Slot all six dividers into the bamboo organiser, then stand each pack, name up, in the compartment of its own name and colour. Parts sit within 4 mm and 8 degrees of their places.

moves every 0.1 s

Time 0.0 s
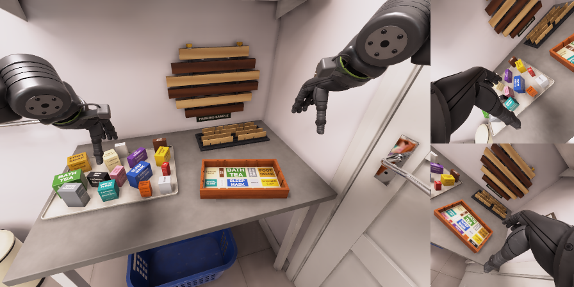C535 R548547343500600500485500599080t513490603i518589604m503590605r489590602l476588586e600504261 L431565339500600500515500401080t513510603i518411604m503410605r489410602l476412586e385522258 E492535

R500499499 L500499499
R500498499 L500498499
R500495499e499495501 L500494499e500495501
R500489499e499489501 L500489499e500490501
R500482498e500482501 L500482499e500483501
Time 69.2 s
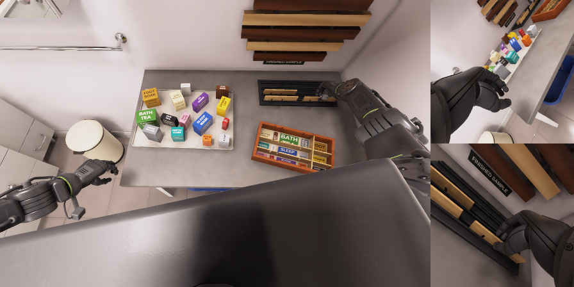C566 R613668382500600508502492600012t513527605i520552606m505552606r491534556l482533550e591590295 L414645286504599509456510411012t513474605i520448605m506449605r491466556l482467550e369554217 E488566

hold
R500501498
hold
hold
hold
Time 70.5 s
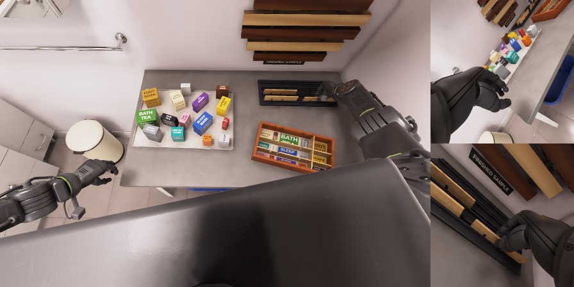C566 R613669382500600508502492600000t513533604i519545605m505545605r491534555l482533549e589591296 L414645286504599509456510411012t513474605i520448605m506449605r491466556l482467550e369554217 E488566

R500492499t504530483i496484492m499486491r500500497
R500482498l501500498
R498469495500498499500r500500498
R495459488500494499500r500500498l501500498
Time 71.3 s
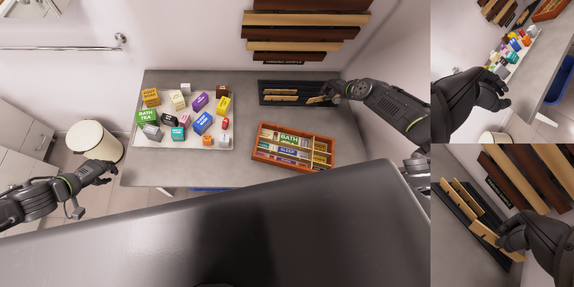C566 R607654369500600510478491597000t513534604i522544605m504545605r492533550l482533545e610580279 L414645286504599509456510411012t513474605i520448605m506449605r491466556l482467550e369554217 E488566

R462496424502457500500
R462498422502455500500i494484492r500501498l500501499
R462498422503455501500
R463498423503455501500
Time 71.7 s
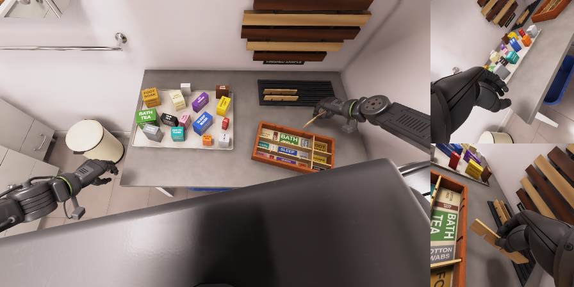C566 R595654345496599510436490576000t513534604i520544605m504545605r492534548l482534544e618572265 L414645286504599509456510411012t513474605i520448605m506449605r491466556l482467550e369554217 E488566

R463498423503455501500
R465498426503456502500
R470500435503462502500
R476503447502469502500
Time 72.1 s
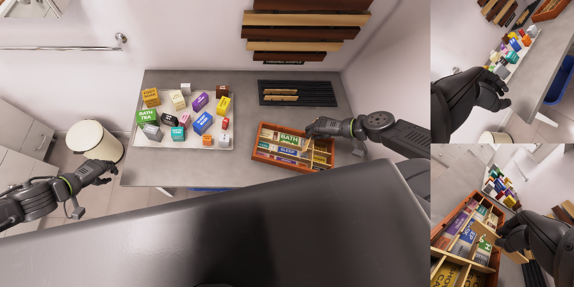C566 R584654323491599511410487541000t513534604i519544605m504545605r492534548l482534544e620570254 L414645286504599509456510411012t513474605i520448605m506449605r491466556l482467550e369554217 E488566

R485508464501479501500
R491511479501488501500
R496510490
hold
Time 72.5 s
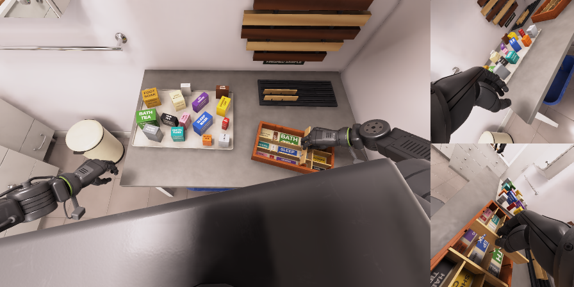C566 R581657316488599510405486527000t513534604i519544605m504545605r492534548l482534544e620572251 L414645286504599509456510411012t513474605i520448605m506449605r491466556l482467550e369554217 E488566

R500502498500499500500
hold
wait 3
R500500500500500499500
R501502499499500497500
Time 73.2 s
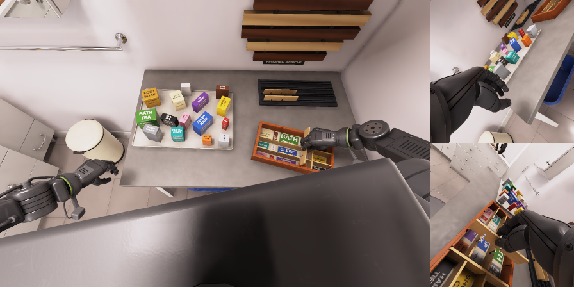C566 R581658316488599510405486527000t513534604i519544605m504545605r492534548l482534544e620573251 L414645286504599509456510411012t513474605i520448605m506449605r491466556l482467550e369554217 E488566

R501503499498499496500e502493510
R501504499498499494500
R501504499498499495500
R501506500
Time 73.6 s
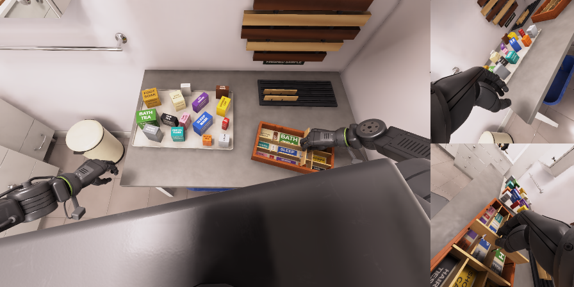C566 R582659316494600508404492526000t513534604i519544605m504545605r492534548l482534544e620571254 L414646286504599509456510411012t513474605i520448605m506449605r491466556l482467550e369554217 E488566

R500506499
R500507498
R500506498
R500507498499500500500
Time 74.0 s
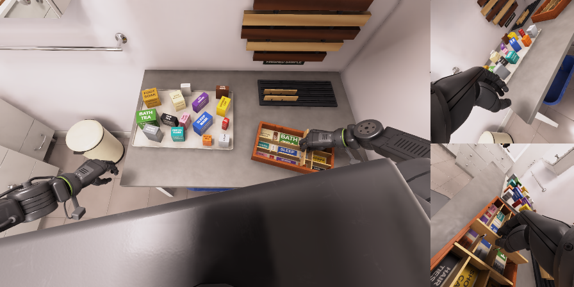C566 R582661316495600507404493526000t512534604i519544605m504545605r492534548l482534544e620572254 L414646286504599509456510411012t513474605i520448605m506449605r491466556l482467550e369554217 E488566

R499507498498500500500
R499508499497500501500
R500508499497500501500
R501507500497500501500
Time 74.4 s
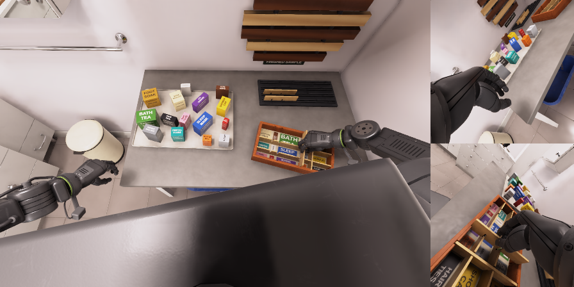C566 R582663316494600505404493526000t512534604i519544605m504545605r492534548l482534544e619575255 L414646286504599509456510411012t513474605i520448605m506449605r491466556l482467550e369554217 E488566

R501507501
R500507501497500501500i496482491m500487493r500501499l500501499
R500507501
R500507500
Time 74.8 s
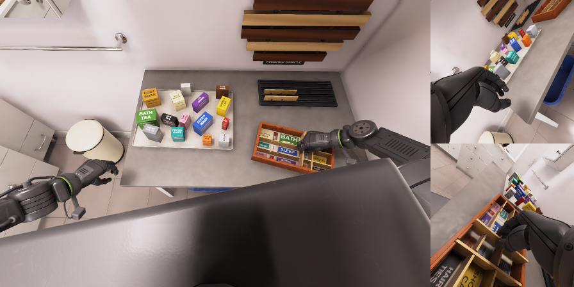C566 R582666316493600501404493527000t512534604i520544605m504545605r492535547l482535543e617578256 L414646286504599509456510411012t513474605i520448605m506449605r491466556l482467550e369554217 E488566

R500506499
R500507499
R500507499
R500507499
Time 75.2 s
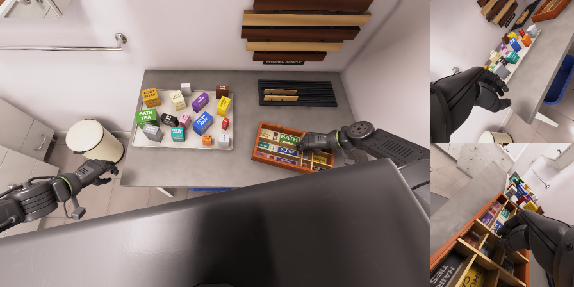C566 R582668316493600501404493527000t512534604i520544605m504545605r492535547l482535543e616580256 L414646286504599509456510411012t513474605i520448605m506449605r491466556l482467550e369554217 E488566

R500506500
hold
R500502499
hold
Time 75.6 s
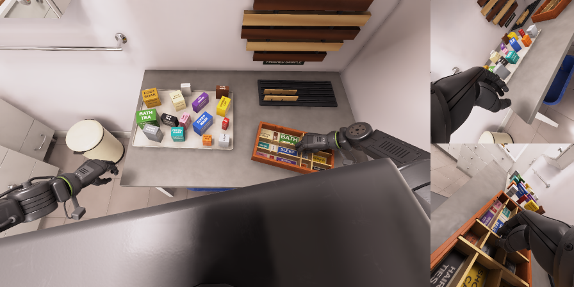C566 R582670317493600501404493527000t512534604i520544605m504545605r492535547l482535543e615582256 L414646286504599509456510411012t513474605i520448605m506449605r491466556l482467550e369554217 E488566

hold
R500499499t502518492i497489495m500492496r500501500
Rt500503499i500498499m500498499r500501500
R500498499t500499500i500501500m500501500r500499500
R500496499t500499500i501501500m500501500r500499500
R500490499t500499500i500502500m500502500
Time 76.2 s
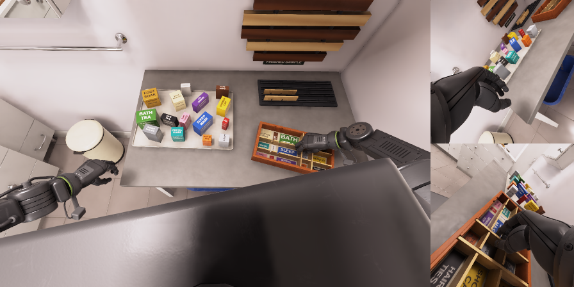C566 R582669316493600501404493527002t512531604i520546606m504546605r492535547l482535543e615581256 L414646286504599509456510411012t513474605i520448605m506449605r491466556l482467550e369554217 E488566

R500483500t500498500i500502500m500502500
R500476503500502500500t500495500i500506500m500505500r500500502l500499502e510478504
R499473509500505500500t500496500i500505500r500499505l500499503e511474506
R496479522500513500500r500499504l501498505
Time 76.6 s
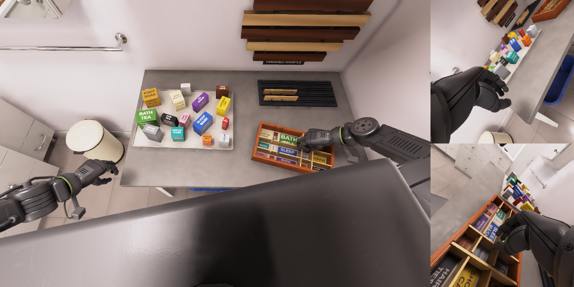C566 R582663317493600501404493528010t512528604i520551606m504551605r492534549l481535544e618576256 L414646286504599509456510411012t513474605i520448605m506449605r491466556l482467550e369554217 E488566

R492487537500521500500i500501500m501501500l500500503
R489495553500531500500r500500502l500500502
R487498566501538500500l500500501
R486499573501543500500r500500502l500500501
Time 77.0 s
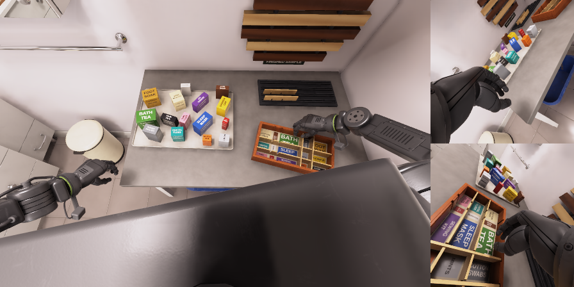C566 R579660331494600502416494554012t512527604i520552606m505552605r492534553l482534548e617576262 L414645286504599509456510411012t513474605i520448605m506449605r491466556l482467550e369554217 E488566

R484499577502545500500r500500503l501499502
R483498579502545500500
R482497580503545500500
R483496580503545500500
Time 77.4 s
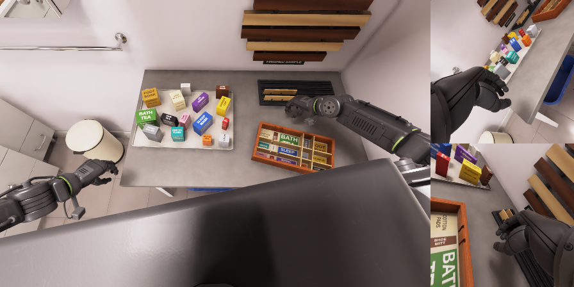C566 R573661358496600505455494589012t512527604i520552606m505552605r492534555l482533550e610584272 L414645286504599509456510411012t513474605i520448605m506449605r491466556l482467550e369554217 E488566

R484497577503545499500
R487499567502540499500
R489502554502533499500
R493507536501522499500
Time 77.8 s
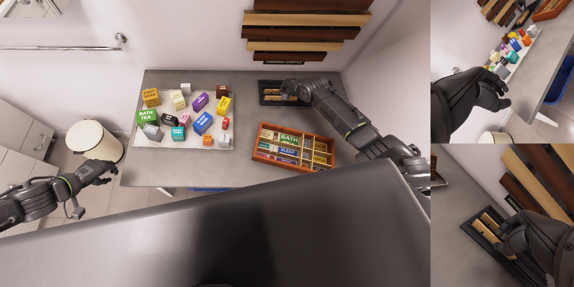C566 R569661379499600507494493600012t512527604i520552606m505552605r492534555l482533550e594598282 L414645286504599509456510411012t513474605i520448605m506449605r491466556l482467550e369554217 E488566

R496510520501513499500
R499509508
R500506502501503499500
hold
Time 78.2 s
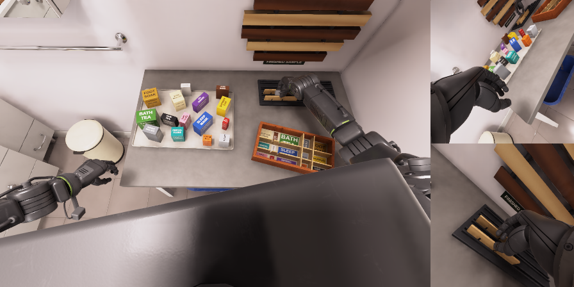C566 R569663383500600508502492600012t512527604i520552606m505552605r492534555l482533550e586601286 L414645286504599509456510411012t513474605i520448605m506449605r491466556l482467550e369554217 E488566

hold
R500500499
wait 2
R501502498
R501505498
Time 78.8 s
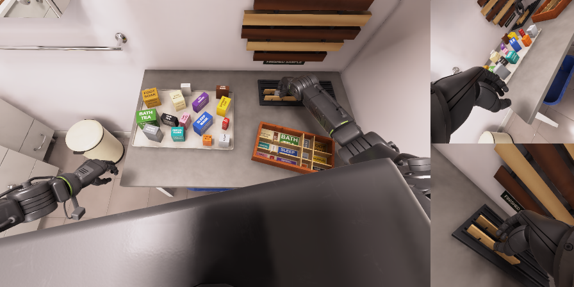C566 R569663383500600508503492600012t512527604i520552606m505552605r492534555l482533550e586601286 L414645286504599509456510411012t513474605i520448605m506449605r491466556l482467550e369554217 E488566

R501510498
R500513499
R500513499
R500511499
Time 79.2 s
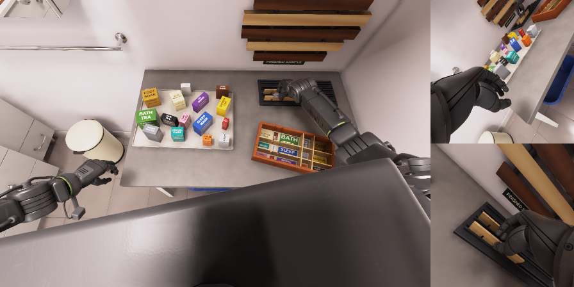C566 R569667383500600508503492600012t512527604i520552606m505552605r492534555l482533550e584602286 L414645286504599509456510411012t513474605i520448605m506449605r491466556l482467550e369554217 E488566

hold
hold
hold
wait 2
R501500499t500504500i500494500m500495500
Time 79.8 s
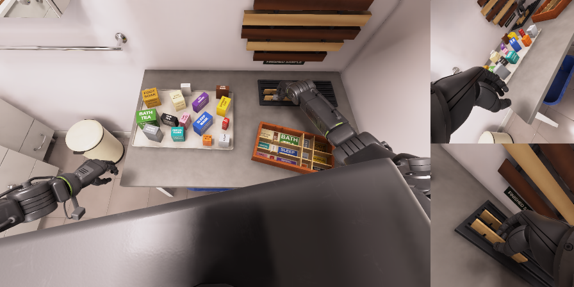C566 R569669383500600508502492600012t512527604i520552606m505552605r492534555l482533550e584603286 L414645286504599509456510411012t513474605i520448605m506449605r491466556l482467550e369554217 E488566

R501501499
Rt500504500i500493500m500495500
Rt500504500i500494499m500494500
Rt500504500m500495500
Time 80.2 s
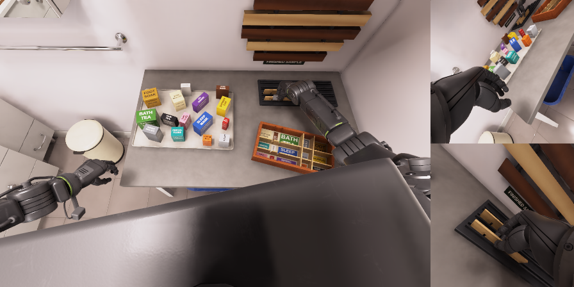C566 R569669383500600508502492600002t512531605i520545606m506546606r492534555l482533550e583603286 L414645286504599509456510411012t513474605i520448605m506449605r491466556l482467550e369554217 E488566

Rt501506498i499496498m500498498
Rt502518492i497491496m499493495r500500498l500500499
R500499499t504528485i496486494m498488492l500500498
R500492499t504529484i496484493m498487492r500500497
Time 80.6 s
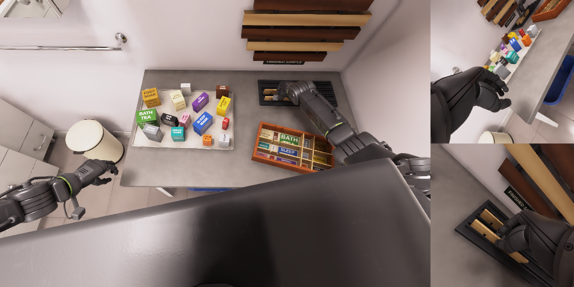C566 R569669383500600508502492600000t512533604i520544605m506544605r492534554l482533549e583603286 L414645286504599509456510411012t513474605i520448605m506449605r491466556l482467550e369554217 E488566

R500483499i496483492m498486492l500500498
R500469495500498500500r500500498l501500498
R500459489500494500500r500500498
R499459476500486499500r500500498l500500498
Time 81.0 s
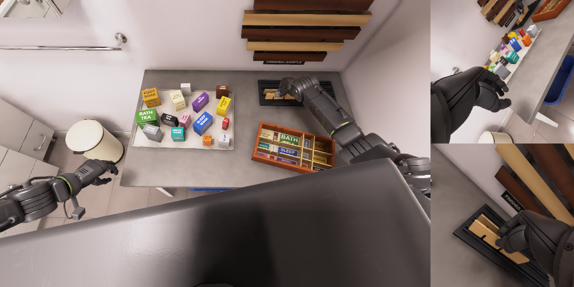C566 R569664382500600508502492600000t512534603i519544606m504544605r492534552l483533547e588601284 L414645286504599509456510411012t513474605i520448605m506449605r491466556l482467550e369554216 E488566

R496467463501477499500
R493480448501468499500m500485491r499500498l500500498
R492490437501461499500
R491497430501457499500
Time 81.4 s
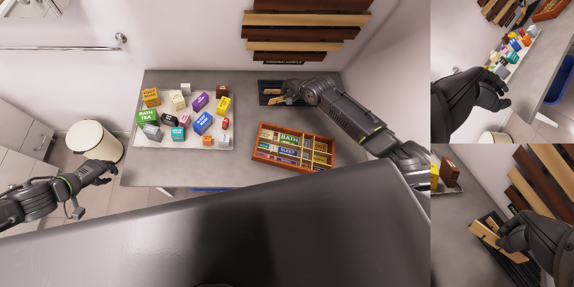C566 R567654369500600510472490596000t512534603i520544606m505545605r492533549l482533544e602593276 L414645286504599509456510411012t513474605i520448605m506449605r491466556l482467550e369554217 E488566

R490500427502455500500r500501499l500501499
R491500426502455500500
R493500426502456501500
R494500427502457501500
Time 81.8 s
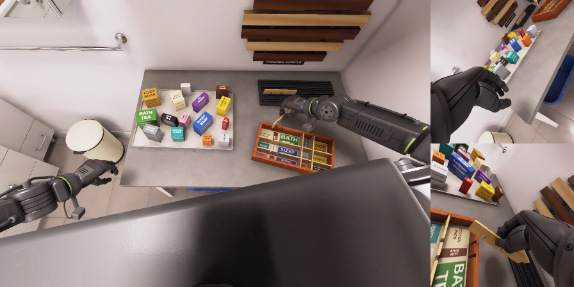C566 R564654349496599511435489575000t512534603i520544606m505545605r492534548l482534544e615575271 L414645286504599509456510411012t513474605i520448605m506449605r491466556l482467550e369554217 E488566

R494500431502458501500r500501499l500501499
R493501440502463501500
R494503452502469502500
R495508467501479502500
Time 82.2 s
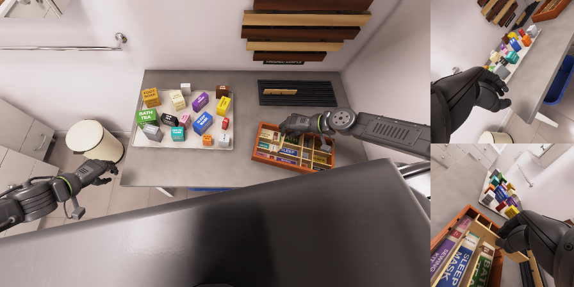C566 R562654327491599510408488537000t512534603i520544606m505545605r492535547l482535543e619568267 L414645286504599509456510411012t513474605i520448605m506449605r491466556l482467550e369554217 E488566

R498512481501488501500
R499510490
R500506496500498500500
hold
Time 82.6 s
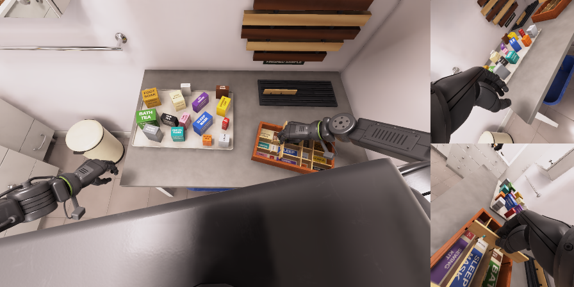C566 R561657322489599510405487527000t512534603i520544606m505545605r492535547l482535543e619571265 L414645286504599509456510411012t513474605i520448605m506449605r491466556l482467550e369554217 E488566

hold
hold
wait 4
R500501499500501500500
R499502499499502500500
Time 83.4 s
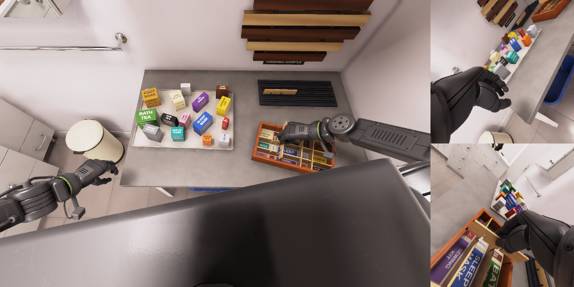C566 R561658322489599510405487527000t512534603i520544606m505545605r492535547l482535543e619571265 L414645286504599509456510411012t513474605i520448605m506449605r491466556l482467550e369554217 E488566

R499504499498503500500
R499504499498503500500
R499506499
R500507499
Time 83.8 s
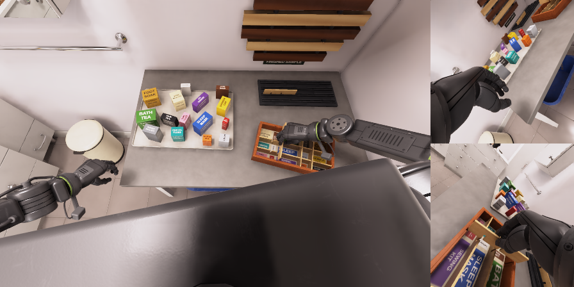C566 R560659322489599508405487530000t512534603i520544606m505545605r492535547l482535543e618572265 L414645286504599509456510411012t513474605i520448605m506449605r491466556l482467550e369554217 E488566

R500507499500501500500
R500506498
R500506498
R500506498499500500500
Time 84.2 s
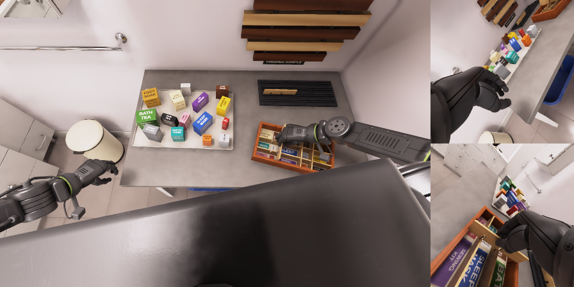C566 R560662322489599508406487531000t512534603i520544606m505545605r492535547l482535543e617575264 L414645286504599509456510411012t513474605i520448605m506449605r491466556l482467550e369554217 E488566

R500507500498500501500
R500507501497500501500
R500507501497500501500
R501507500497500501500
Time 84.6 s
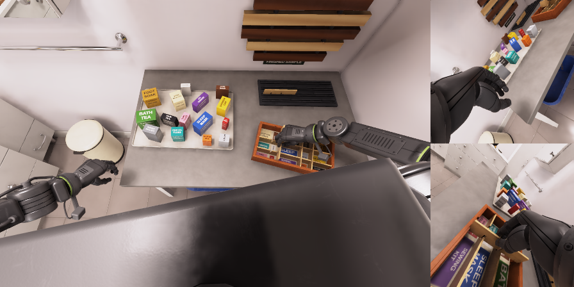C566 R560664322488599505406487531000t512534603i520544606m505545605r492535547l482535543e616577264 L414645286504599509456510411012t513474605i520448605m506449605r491466556l482467550e369554217 E488566

R501506500497500501500
R501507500
R500507500498500500500
R500507500
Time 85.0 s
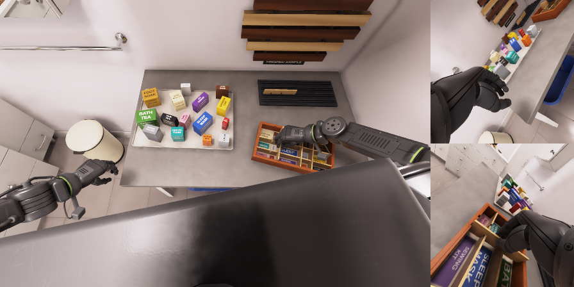C566 R561666322488599502406488531000t512534603i520544606m505545605r492535547l482535543e615580265 L414645286504599509456510411012t513474605i520448605m506449605r491466556l482467550e369554217 E488566

R500507500
R500507500
R501507499
R500507499
